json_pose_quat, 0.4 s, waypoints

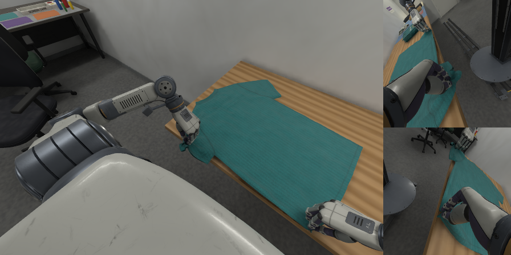R 341 -224 52, -4 1 -100, 16 99 0, 0, tips 14 37 125, 22 49 125, 6 51 125, -12 48 122, -28 49 109. L 328 252 59, -7 1 -100, 0 100 1, 0, tips 17 -47 123, 19 -62 125, 5 -46 125, -12 -49 122, -28 -51 109. Base. Head 39 54. Camera 107 46 560, 46 37 -81, 63 -78 0
{"right": {"position": [0.341, -0.224, 0.052], "rotation": [0.022, -0.079, -0.997, -0.001], "gripper": 0.000, "thumb": [0.014, 0.037, 0.125], "index": [0.022, 0.049, 0.125], "middle": [0.006, 0.051, 0.125], "ring": [-0.012, 0.048, 0.122], "little": [-0.028, 0.049, 0.109]}, "left": {"position": [0.328, 0.252, 0.059], "rotation": [0.036, 0.000, -0.999, -0.004], "gripper": 0.000, "thumb": [0.017, -0.047, 0.123], "index": [0.019, -0.062, 0.125], "middle": [0.005, -0.046, 0.125], "ring": [-0.012, -0.049, 0.122], "little": [-0.028, -0.051, 0.109]}, "base": [0.000, 0.000, 0.000], "head": [0.677, 0.947]}

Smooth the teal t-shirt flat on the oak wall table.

{"right": {"position": [0.327, -0.230, 0.054], "rotation": [0.060, -0.067, -0.996, -0.001], "thumb": [0.020, 0.077, 0.102], "index": [0.018, 0.027, 0.113], "middle": [0.005, 0.041, 0.119]}, "left": {"position": [0.302, 0.245, 0.065], "rotation": [0.080, 0.004, -0.997, -0.003], "thumb": [0.021, -0.079, 0.103], "index": [0.020, -0.042, 0.117], "middle": [0.005, -0.037, 0.119], "little": [-0.027, -0.052, 0.109]}}
